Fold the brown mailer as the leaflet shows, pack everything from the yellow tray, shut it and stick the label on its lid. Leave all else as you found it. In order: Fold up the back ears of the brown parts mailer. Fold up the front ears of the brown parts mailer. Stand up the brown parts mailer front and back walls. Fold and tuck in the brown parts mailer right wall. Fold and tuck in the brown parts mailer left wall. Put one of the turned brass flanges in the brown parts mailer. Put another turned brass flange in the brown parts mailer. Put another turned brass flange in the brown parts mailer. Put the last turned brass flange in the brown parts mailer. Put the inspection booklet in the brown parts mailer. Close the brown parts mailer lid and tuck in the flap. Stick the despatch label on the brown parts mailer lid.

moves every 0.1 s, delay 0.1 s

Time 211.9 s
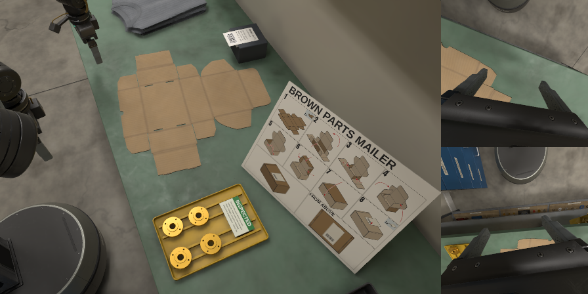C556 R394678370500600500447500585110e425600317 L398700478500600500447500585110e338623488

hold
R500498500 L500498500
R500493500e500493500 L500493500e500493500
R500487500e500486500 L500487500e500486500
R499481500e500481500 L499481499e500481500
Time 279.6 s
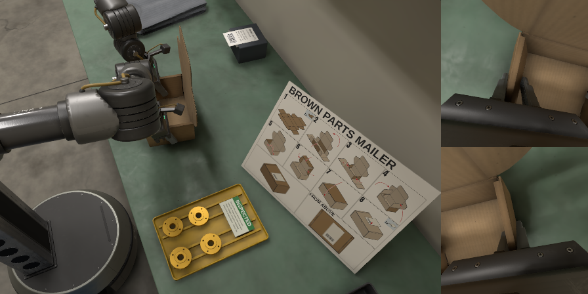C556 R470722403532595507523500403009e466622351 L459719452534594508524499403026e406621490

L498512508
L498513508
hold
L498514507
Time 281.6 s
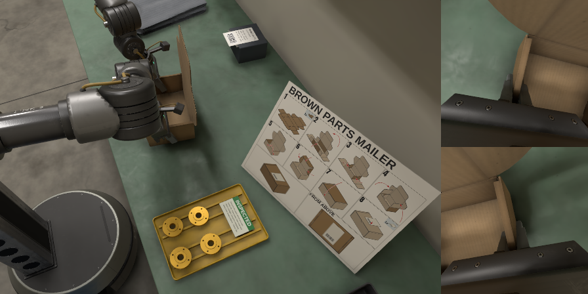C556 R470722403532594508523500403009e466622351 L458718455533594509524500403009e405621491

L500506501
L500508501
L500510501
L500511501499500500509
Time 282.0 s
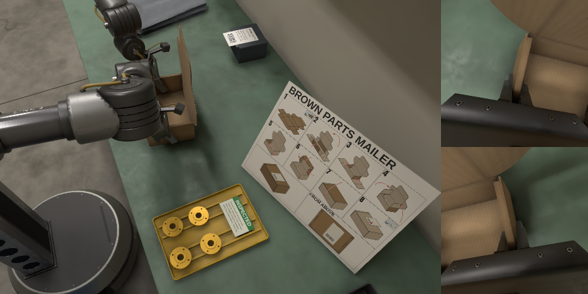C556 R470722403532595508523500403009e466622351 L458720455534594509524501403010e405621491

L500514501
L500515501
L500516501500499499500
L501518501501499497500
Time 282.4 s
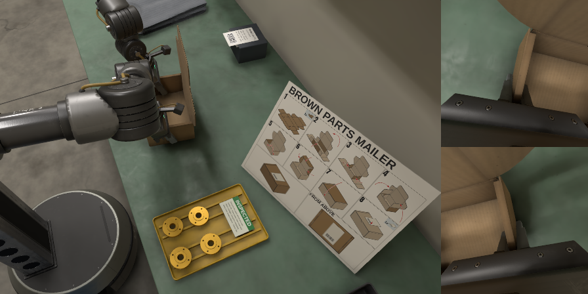C556 R470722403532594508523500403009e466622351 L458722455532594508523500403010e405624491

L501518502
L502518502501499495500
R502501502500499499500 L502518502
L502519502501499493500
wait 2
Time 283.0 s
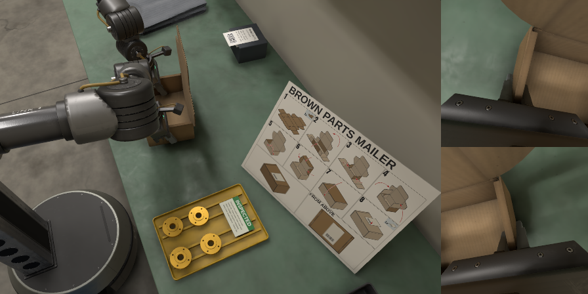C556 R470722403533594508523500403009e466622351 L458723454531595507523500403010e405624490

hold
hold
L502519502502500493500
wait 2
R502502501 L503509501501500495490
R502502501500500499500 L504500501501500497500
R502499501 L503495501
R501495502 L500492501
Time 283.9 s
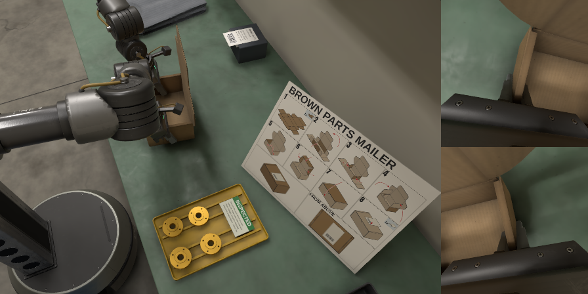C556 R470722403532594507523500403009e466622351 L458723454532595508523501403010e405624490

R496493506500497500500 L492491503500497499500
R492493510500495501500 L484492506499495500500
R489494515500493500500 L479493510499493499500
R489495518500492500500 L476494512500492499500e492492514
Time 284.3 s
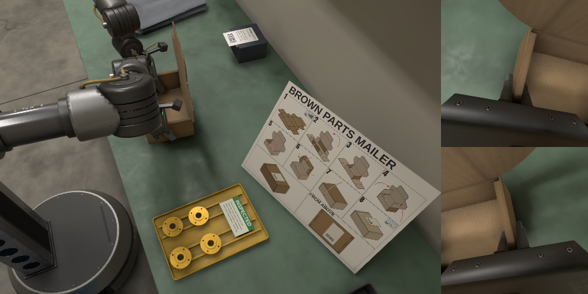C556 R469720405533594509527500404009e465621352 L455720456532594510527501404009e403622493

R488496519500491501500 L474495513500492500500
R489497517500492501500 L476496511499492500500
R493498511500495501500 L485497506
R497499504 L494498502500498500500
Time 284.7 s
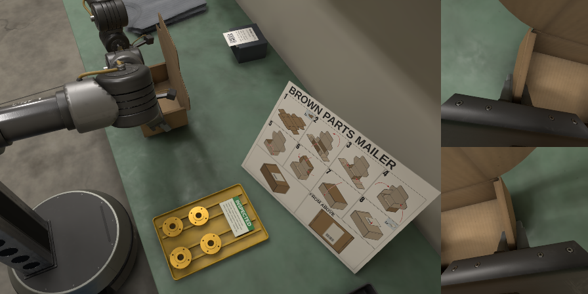C556 R465718413532594513538500408009e464620357 L445718461531594513538500408009e400620499

hold
R500501499500500500500
L501500499
hold
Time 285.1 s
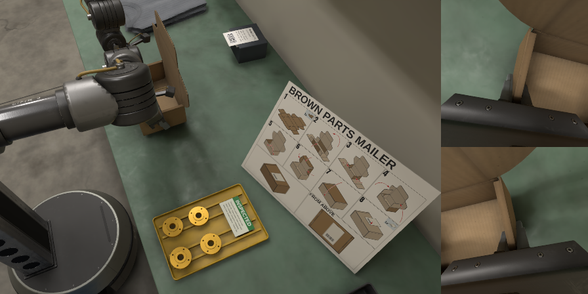C556 R464717414532594514540500408009e464619357 L443717462531594514540501408009e399619499

B501500499
B504500489
B510500471
L502500498 B516499453
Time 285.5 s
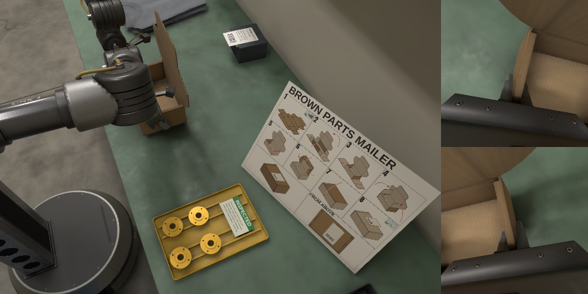C556 R465717413532594513539500408009e464619357 L444717462531594514539500408009e401620499

R503502498 L504501497500500500500 B519499444
B518499448
B512499463
B505500482
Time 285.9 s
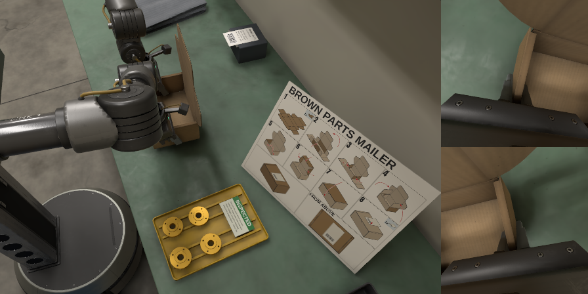C556 R476718397533594509526500403009e467620342 L462718448532594510526501404009e423620491

R495497503 L495497502
hold
hold
hold
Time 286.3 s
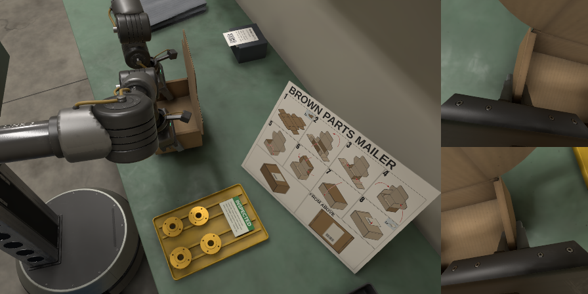C556 R477717393534594508523500403009e467620338 L464717444533594508523501403009e428620489

hold
hold
R498499501
hold
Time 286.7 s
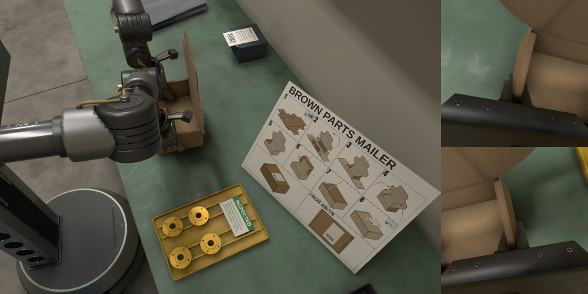C556 R477718393534594508523500403009e467620338 L465718445533594509523501403009e428620489

L500500500
L501500500500500500500
R501506500 L501506500
R502513501 L502513501
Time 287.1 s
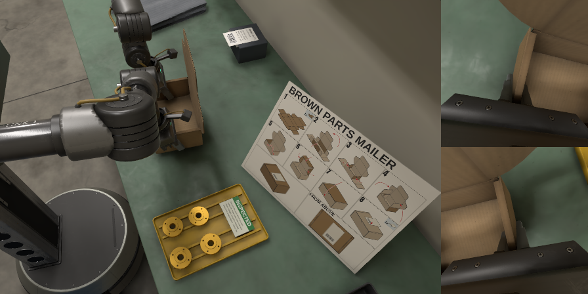C556 R477718394534594508523500403009e467620338 L465718445533594509523501403009e428620489

R501514502 L501515501
R501509501500500501517 L501509500499500500517
R500504501 L501503500
R500503500500500500500 L501501500500500499500
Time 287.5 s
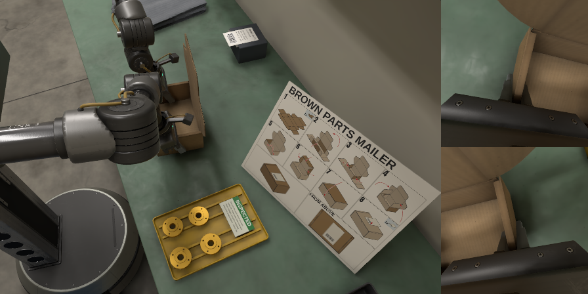C556 R478722394533594508523500403009e467623339 L465722445532594508523500403010e428623489

L500502500
R500502500
hold
hold
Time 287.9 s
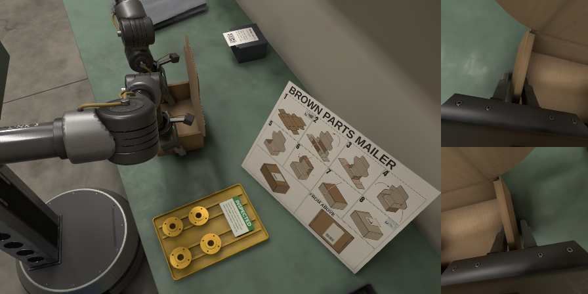C556 R478722394532594508524500403026e467623339 L465722445532594507523500403026e428623489

R500505500
R500508500
R500510499
R501512499
R502514499
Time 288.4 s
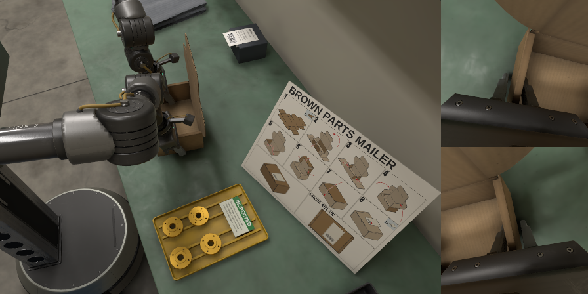C556 R477723394531595508524501403026e467624338 L465722445533594507523500403026e428623489

R502515499
R502515499
R502516499
hold
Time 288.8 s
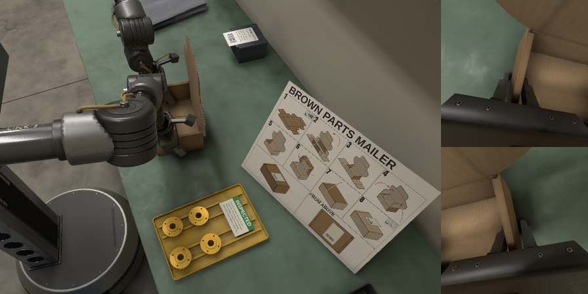C556 R477723394529596508524501403026e467624338 L465722445533594508523500403026e428623489

R503515499
hold
hold
R503515499500501492500
R503516499501501491500
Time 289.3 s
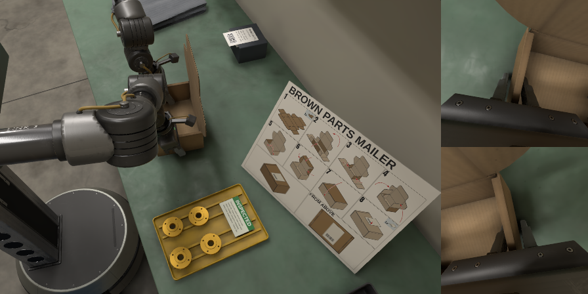C556 R477723394528596508524501403026e467624338 L465722445533594508523500403026e428623489

R503517499501501491500
R502518499501501491500
R503518499501501491500
R503518499 L502502501
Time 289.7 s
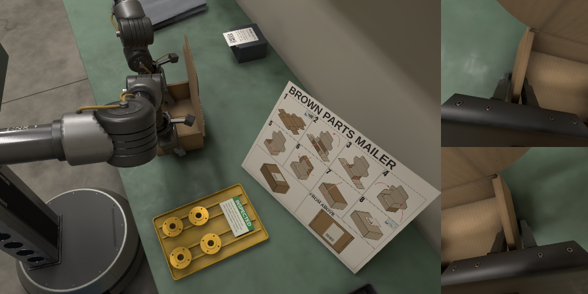C556 R477723394530595509524501403026e467624338 L465722445533594508523500403026e428623489

R503512499500501493500 L502500501
R503505499500501494500 L502498501
R503498499500501495500 L502497501
R503492499500501496500 L501496501
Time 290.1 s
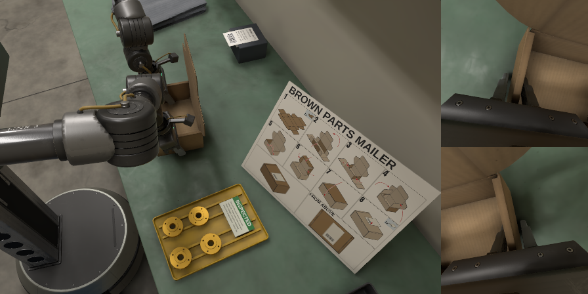C556 R477723394530595508524501403026e467624338 L465722445533594508523500403026e428623489

R501492499 L500496500
hold
hold
hold
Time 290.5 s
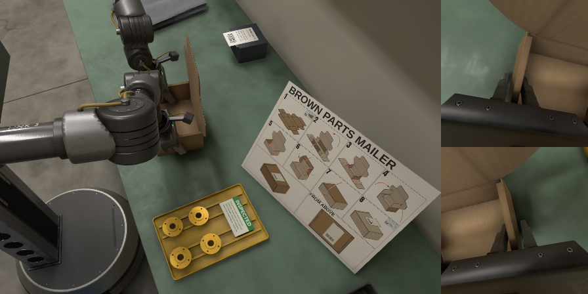C556 R477720394533594508523500403026e467622338 L465720445533594508523500403026e428622490

hold
hold
L499501500
hold
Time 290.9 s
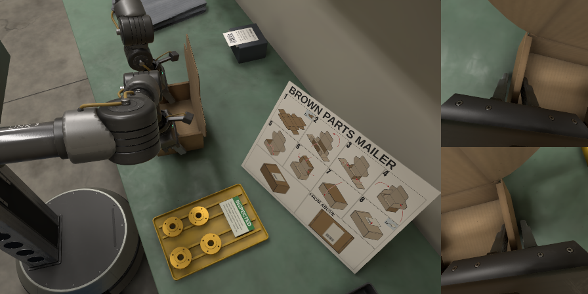C556 R478720394533594508523500403026e467622338 L466720445533594508523500403026e428622490

L500501500
hold
hold
hold
R500480500 L500480500
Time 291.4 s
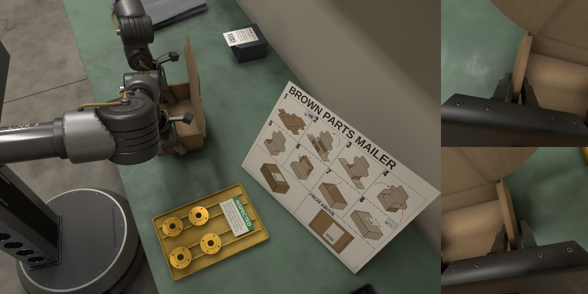C556 R478720394533594508523500403026e467622338 L465721445533594508523500403026e428622490

R500460500e502468498 L499460500
R501452496500500500500e502462494 L498451503499500499500
R500458489500500500540e501465487 L495455508496500499524
R503468475500500500540e502473474 L490461520490500498500
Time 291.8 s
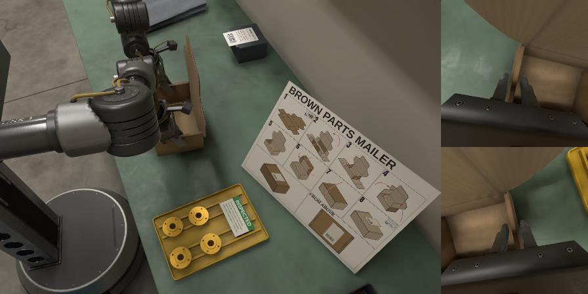C556 R478708394533594508523500403026e467612337 L465708446534594507523499403026e427613492

R506480461499500501540e503484459 L485469530484500497500
R508488451499500501540e502489448 L483474538479499497500
R507493448500500500500 L483477539477497497500
R506497451 L487480533477493500500
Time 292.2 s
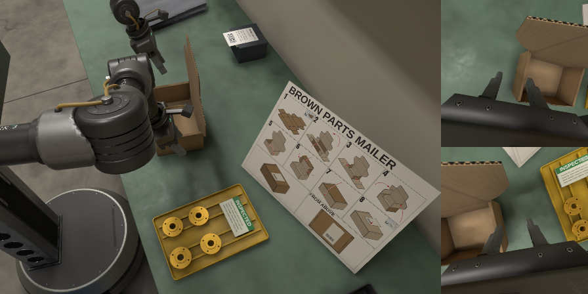C556 R480698379533594508523500403057e468604321 L460693457537592488524478405050e407607516

R506499458500501500500 L493482524479490505500
R507501466500502499500 L502484515481486511500
R507503473500503499500 L510486507482483515500e496494502
R507503478500503499500 L513488502483482517500
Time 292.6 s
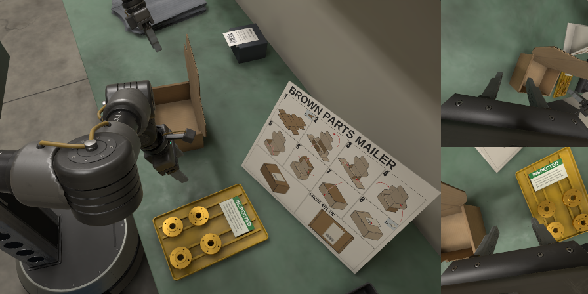C556 R482697361534594508522500403068e467603302 L456685468536587466539453421050e386610530

R505503479500502499500 L513487500484482518500
R504503479500502499500 L512487500484481519500
R504502479500502499500 L513486500484481519500
R505502480500502499500 L513487499485481518500
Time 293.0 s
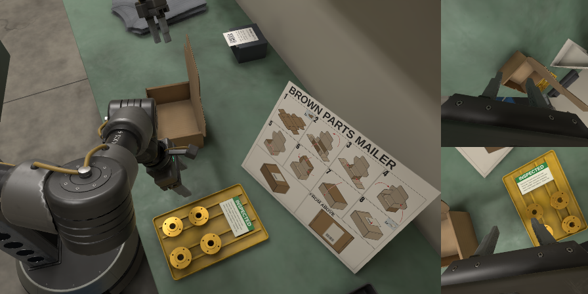C556 R485698352536593507519500402068e465604293 L462680468524585453570451448050e390608528

R505503480500503498500 L514486499484481518500
R505503479500503498500 L514486500484481518500
R505503479500502499500e493501482 L514486501484481518500
R505502480500502499500 L514485500484481518500
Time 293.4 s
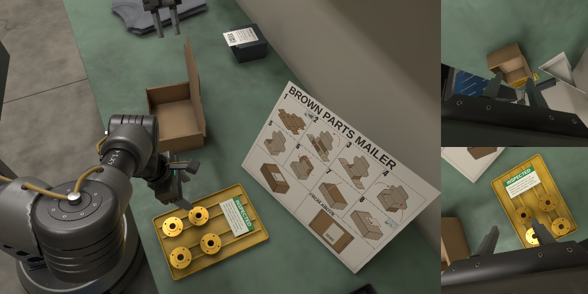C556 R487699343538592506515500401068e463606285 L468674468518578439591464481050e394610526

R505502480500502499500 L515485499484482518500
R505502479501503499500 L515486500484481518500
R504503481501503499500 L514486500485482517500
R502502488500501499500 L509491500491489511500
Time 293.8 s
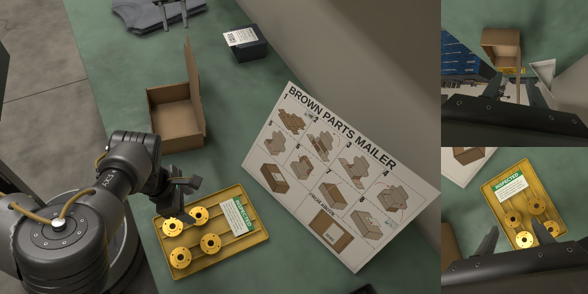C556 R489700335539592505512500401068e459607277 L474668468517566427599489513050e397613524

hold
hold
hold
hold
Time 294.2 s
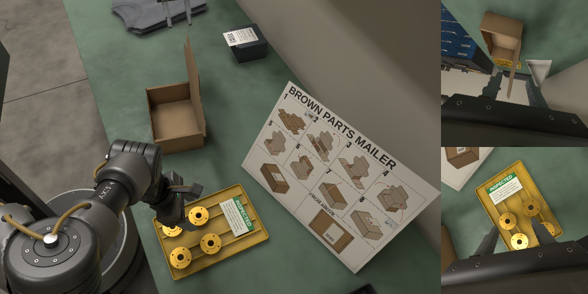C556 R490700331540592505511500401068e458608274 L476665468518562423597500523050e398614523

R489509499500496501500
R479518499499492503500
R473522498499491504500
R474522499500491504500
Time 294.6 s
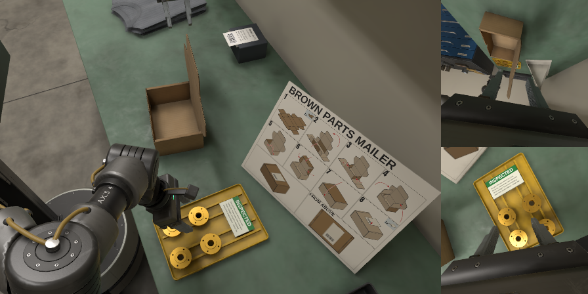C556 R486704331538592506516500401068e457610273 L476665468518562423597500523050e398615523

R480527500500493503500e499516496
R487531500500495502500
R493528500
R498521500
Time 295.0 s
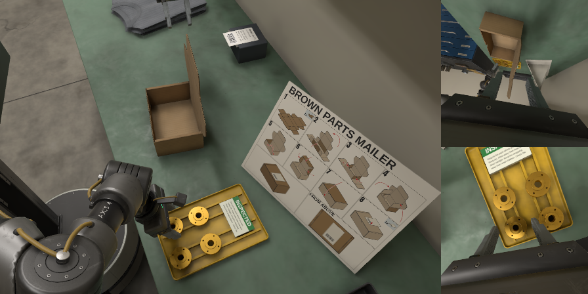C556 R477715331533594509527500404068e457617272 L476665468518562424597500523050e398615523

R499512500500500500500
R500505500
hold
hold
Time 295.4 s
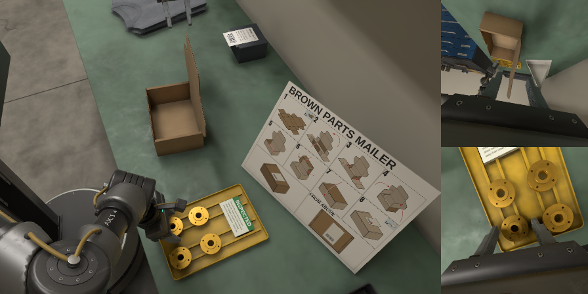C556 R477721331533594509527500404068e456622272 L476665468518562424597500523050e398615523

R500500500500500500481
hold
hold
hold
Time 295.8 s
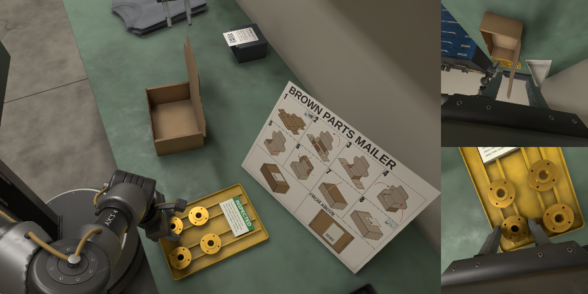C556 R477722331533594509527500404055e456622272 L476665468518562424597500523050e398615523

hold
hold
R499484503500500500490
R499468508
R499455519500501501500
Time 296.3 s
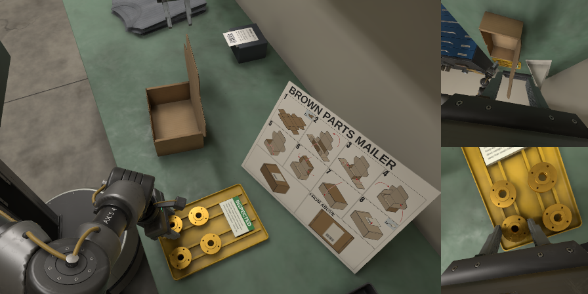C556 R477718332533594510527500404055e457621272 L476665468518562424597500523050e398615523

R498452531499501502500e516461534
R498457541499501502500e519462547
R498467548499502502500e518469555
R498481556499502502500e518481563 Le499497501
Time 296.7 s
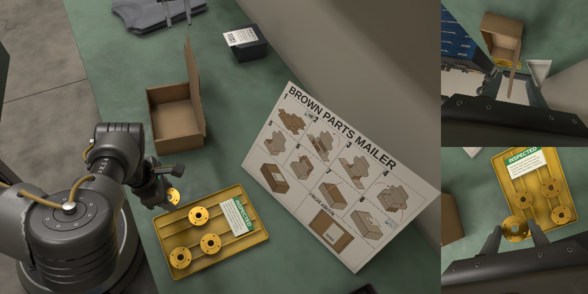C556 R476698348530595508525501403055e464603289 L476665468518562424597500523050e398615523

R498492561500502502500e515492567
R498497564501501500500e511499566
R499500565502500498500e505500564
R500500565503500497500
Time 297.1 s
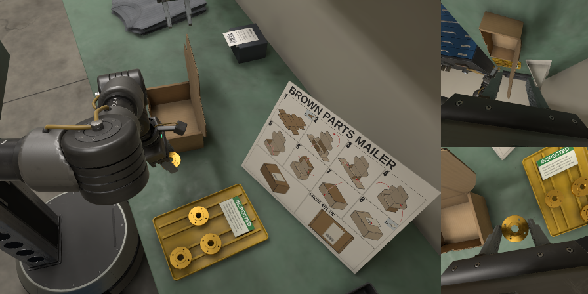C556 R475696371529595508523501403055e468601311 L476666468518562424597500523050e398614523

R500498565503500497500
R499498565504500497500
R500499565504500497500
R500499565504500497500
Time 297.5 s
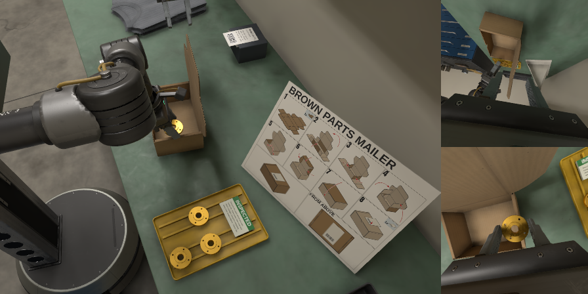C556 R475696399533594512523504403055e467603336 L476665468518562424597500523050e398614523

R500500563503500497500
R500505557503500497500e483507547
R501512547503500498500
R501525530
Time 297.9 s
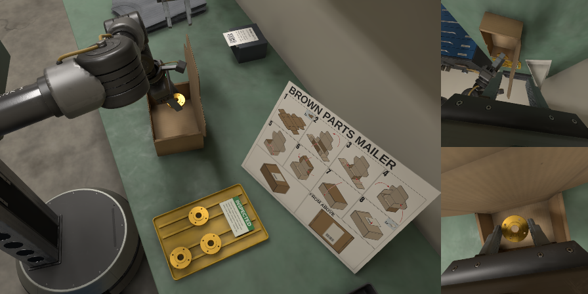C556 R475698424536592515523507403055e461607358 L476665469518562423597500523050e398614523

R501538513501500499500
R501545503
R501544499501500499500
R501536498
